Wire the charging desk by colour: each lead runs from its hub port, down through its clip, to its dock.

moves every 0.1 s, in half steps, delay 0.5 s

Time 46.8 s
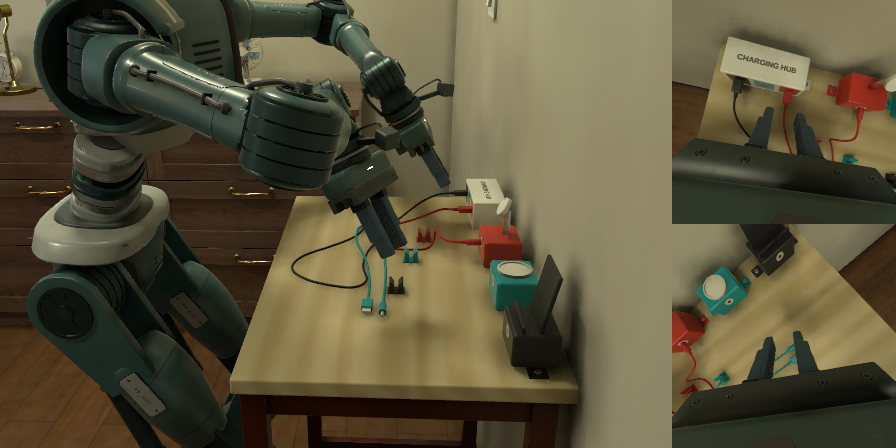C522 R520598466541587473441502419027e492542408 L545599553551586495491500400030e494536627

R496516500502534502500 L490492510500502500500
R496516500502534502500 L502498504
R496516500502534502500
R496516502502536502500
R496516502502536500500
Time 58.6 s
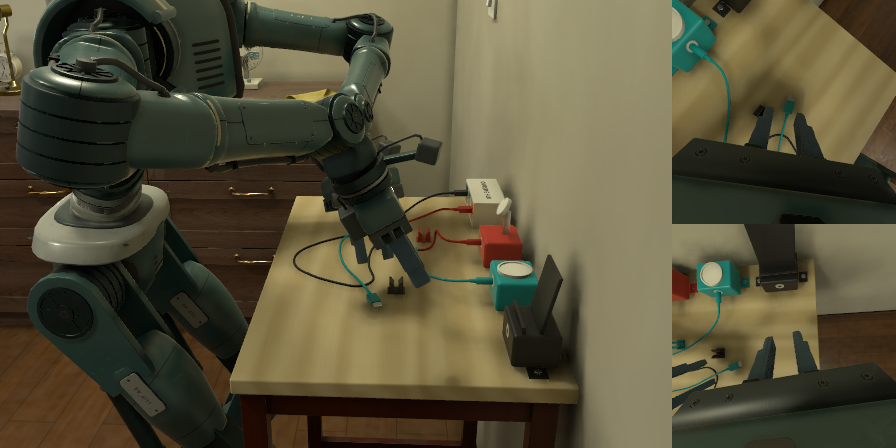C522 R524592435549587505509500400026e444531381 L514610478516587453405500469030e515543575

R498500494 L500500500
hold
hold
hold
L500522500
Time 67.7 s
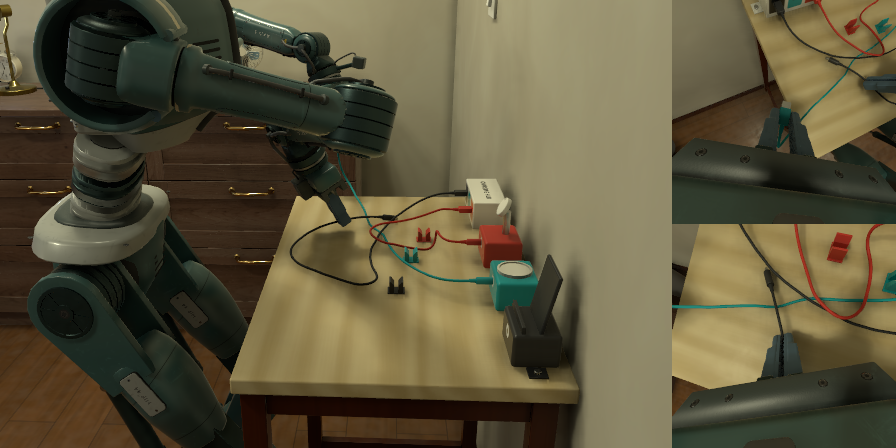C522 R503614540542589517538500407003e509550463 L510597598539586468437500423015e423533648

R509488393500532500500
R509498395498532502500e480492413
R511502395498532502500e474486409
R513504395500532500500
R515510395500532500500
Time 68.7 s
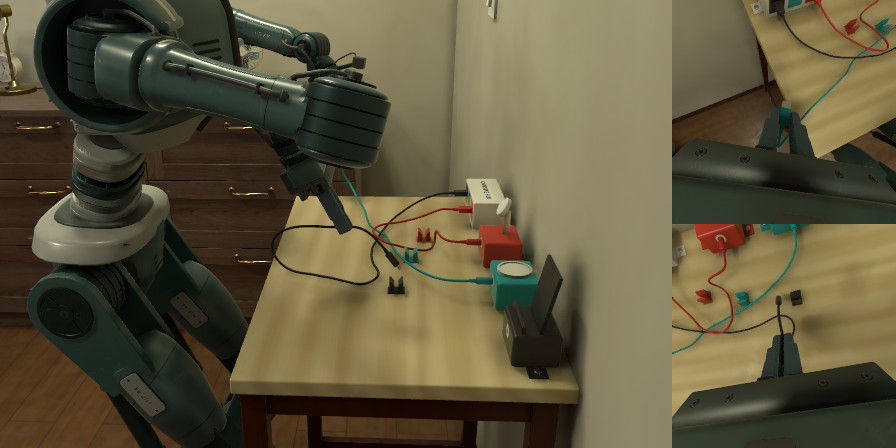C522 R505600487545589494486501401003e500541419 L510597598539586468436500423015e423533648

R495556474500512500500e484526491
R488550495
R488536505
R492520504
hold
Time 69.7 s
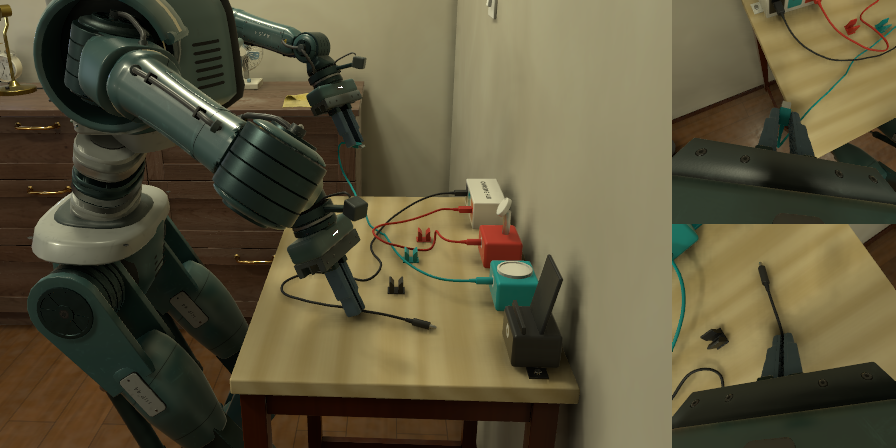C522 R507619464540589480456500410003e485548403 L510597598539586468437500423015e423533648

hold
hold
hold
hold
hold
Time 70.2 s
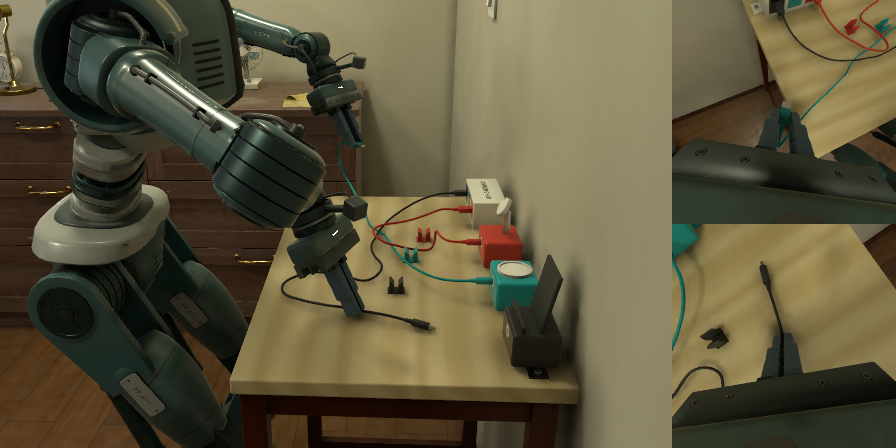C522 R507619464540589480456500410003e485548403 L510597598539586468437500423015e423533648

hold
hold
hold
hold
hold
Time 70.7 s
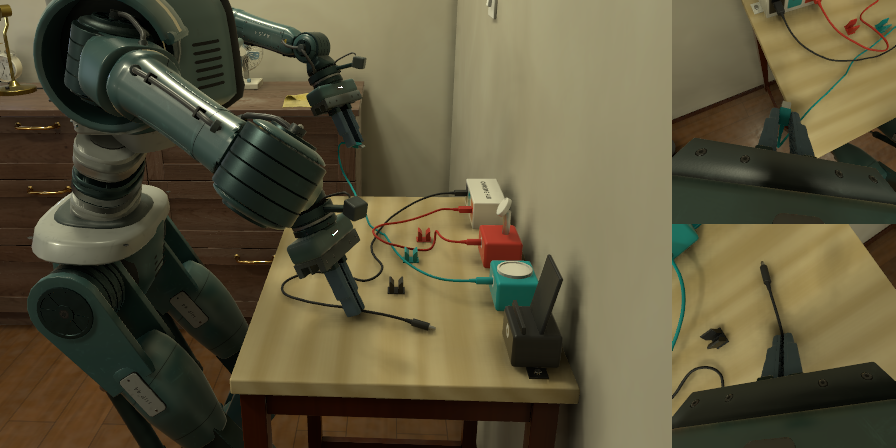C522 R507619464540589480456500410003e485548403 L510597598539586468437500423015e423533648

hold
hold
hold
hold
R500500500500500500524 L513502477500490500500
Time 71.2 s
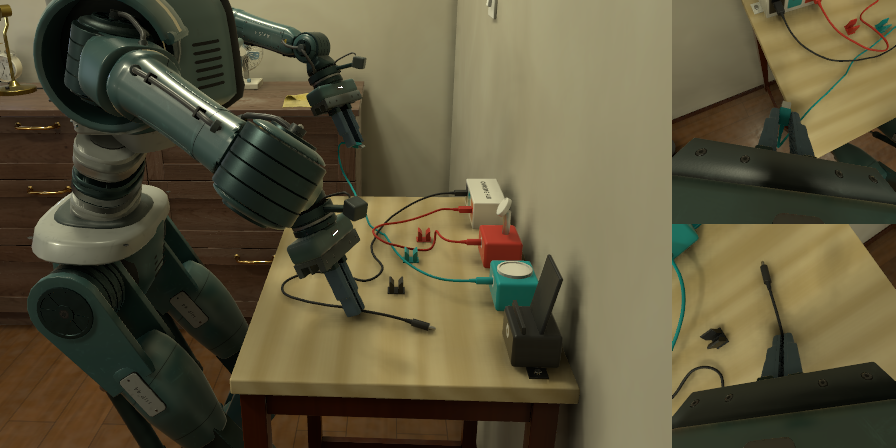C522 R507619464540589480456500410003e485548403 L510597598539586468437500423015e423533648

L526506451500480502500
L537508432500474502500
R502498500 L545510422500470500500
R500480500 L551514422500468500500
R502460502500498498500 L559518425500466500500
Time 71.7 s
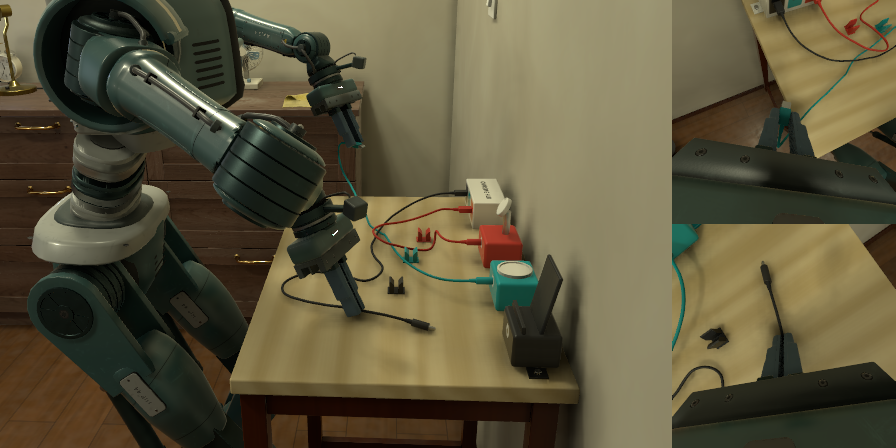C522 R507619464540589480456500410008e485548403 L511597596540586469439500421015e425533649

R510446510498492498500 L565524435498466500500e650492455
R517440519498482498500 L569528441498468500500e634500442
R523442527498474496500 L572532449500472500500e613510439
R525448533500472494500 L570534455500476500500
R528450537500470494500 L567534467498480500500
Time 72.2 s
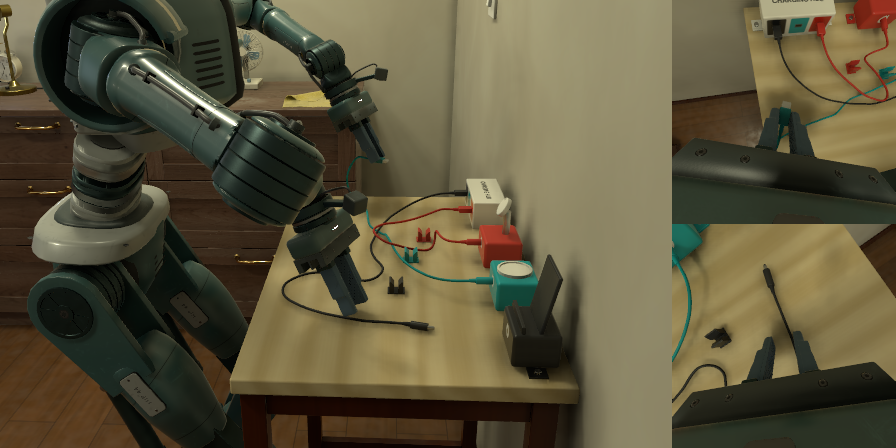C522 R508615464541589480456501410027e485546402 L524601576547586482463501407015e461531647

R528454535498468494500e512466509 L561532479498486500500
R525454533498470494500e510464506 L552526488500490500500
R521460529500474496500e504472502 L538520492500494498500
R513470519500482496500e502478500 L520512497
R508482510500490498500e500486500
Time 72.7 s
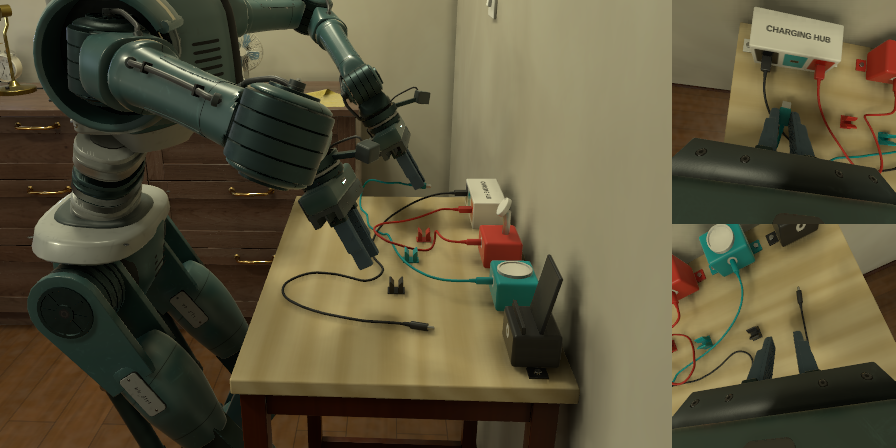C522 R514599471548587490478501402027e489537404 L544609563550586494487500401015e490534631

R502494506e500498500
hold
hold
hold
L516500499500496500500
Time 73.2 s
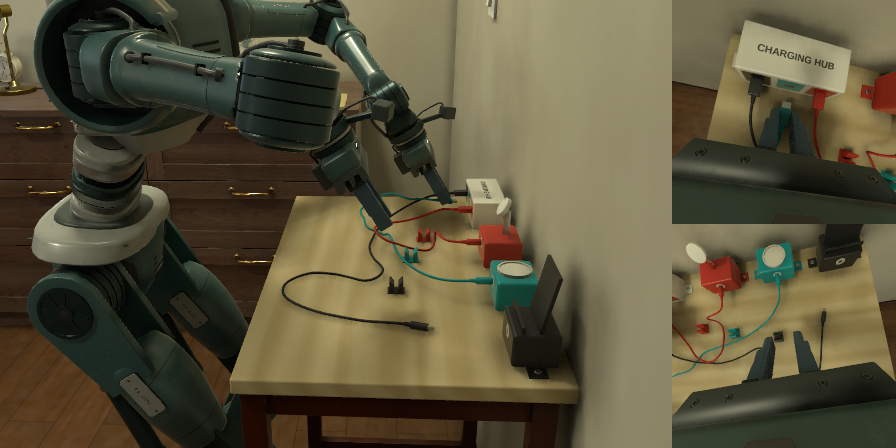C522 R519590478553585499499500400027e490530405 L552614561551586496492500400015e495537626

L530500497500494498500
L528500497
L522498499
L520498499500500498500
L520500499
L522500499500500496500e508496492
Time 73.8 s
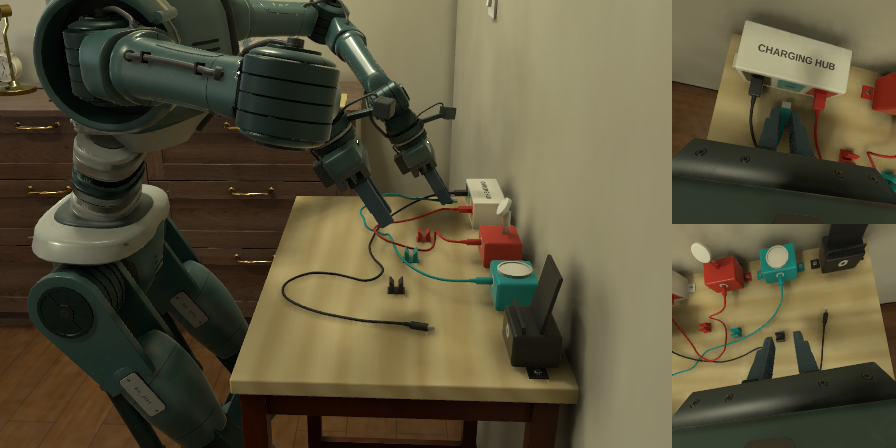C522 R519590478553585499499500400027e490531405 L554614561551586497494500400015e497537624

L526500499
L522498499
hold
hold
L508500500
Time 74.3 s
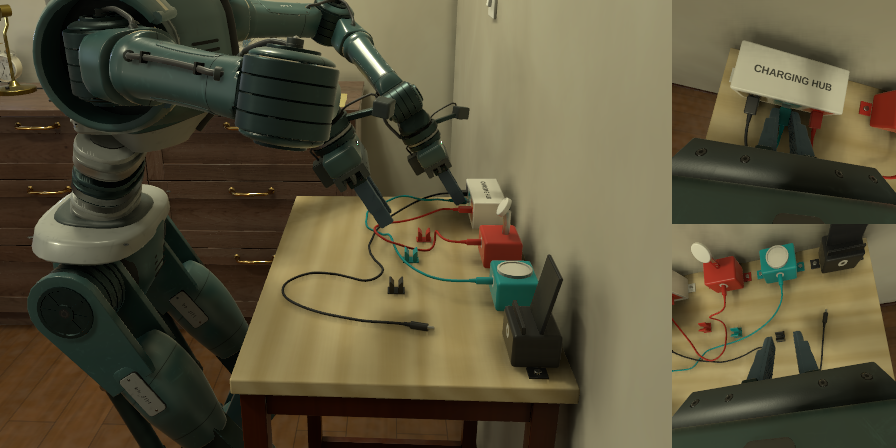C522 R519590478553585499499500400027e490531405 L559614560552586497495500400015e498537622

L498500500500500498500
L496500500
hold
hold
R509518480500510502500 L498500500498500500515
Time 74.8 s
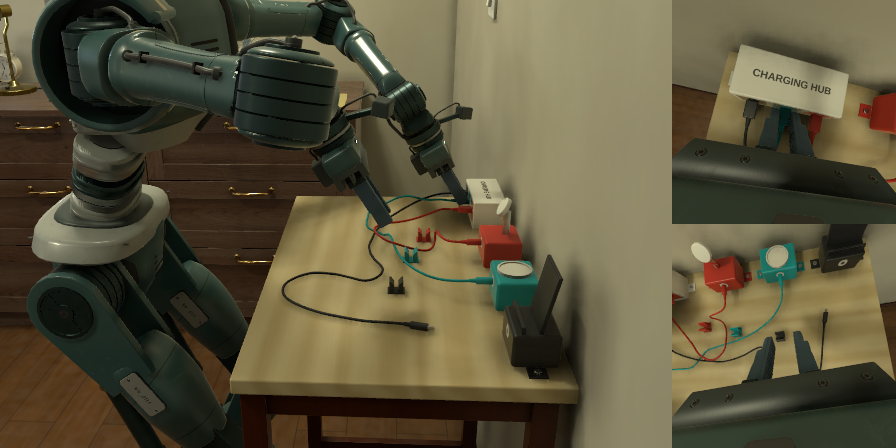C522 R519590478553585499499500400027e490531405 L560614560552585497494500400015e499537622

R518538457500520506500
R525552443502528510500
R527556439502530510500 L498496500
R529560437500526508500 L492484500
R527558441500520506500e479514485 L484466501
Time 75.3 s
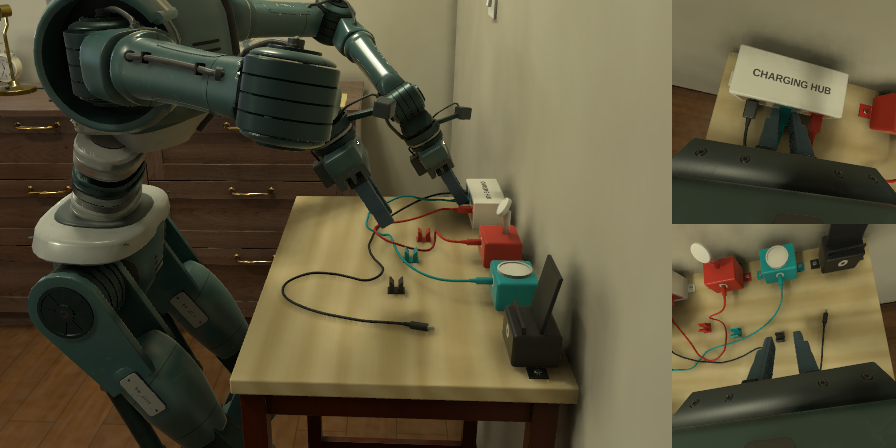C522 R520591477552585498496500400027e490531404 L560614560552585497494500400017e498537622

R520546455500514504500e485508489 L466446496
R515532469500508502500 L449434484
R507516484 L434446463502504502500
L425464441502506502500e517484483
L425472431500506500500e529488469
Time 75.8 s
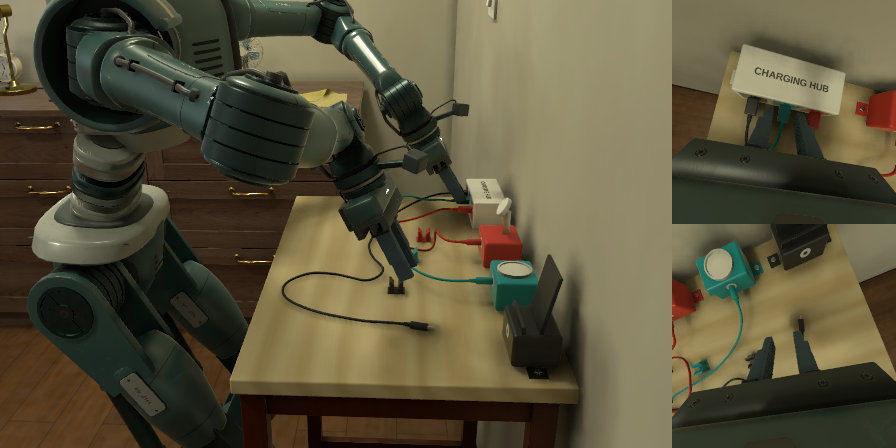C522 R526605462544589488474500404027e484536399 L558612560552585497494499400030e498536623

L425476431500506500500e534494458
L425476431500506500500e538498450
L425476431500506500500e539496438
L435480441500504500500
L450484454500504500500
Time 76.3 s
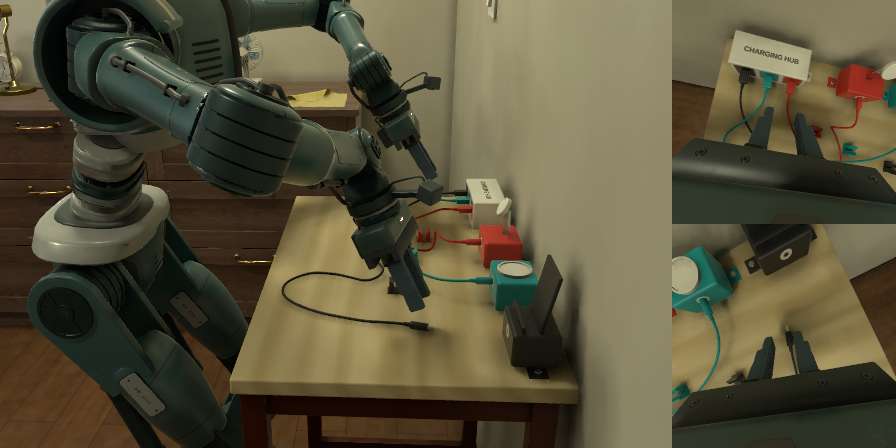C522 R529611456542590486469500405027e481538397 L540597548552585495491500400030e498530622

L469492471
L485496487500502500500
L496498494
hold
hold
